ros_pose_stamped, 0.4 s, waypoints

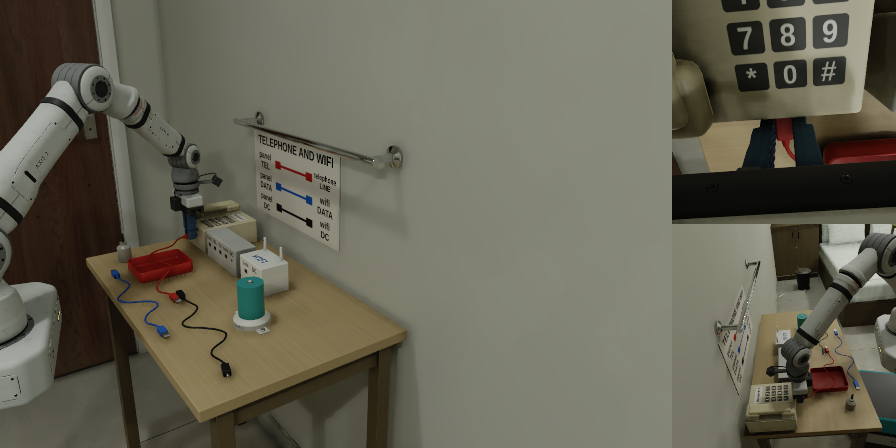R 492 443 48, -1 -1 -100, 25 -97 0, 14. Base. Camera 327 -1073 598, 35 88 -33, 93 -37 1
pose: {position: {x: 0.4925, y: 0.4430, z: 0.0476}, orientation: {x: 0.992, y: 0.125, z: -0.003, w: 0.003}}
gripper: {position: 0.0140}
base: {forward: 0.0000, left: 0.0000, turn_left: 0.000}

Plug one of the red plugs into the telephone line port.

pose: {position: {x: 0.5032, y: 0.4461, z: 0.0464}, orientation: {x: 0.992, y: 0.125, z: 0.000, w: 0.002}}
gripper: {position: 0.0004}
base: {forward: -0.0001, left: 0.0000, turn_left: 0.000}
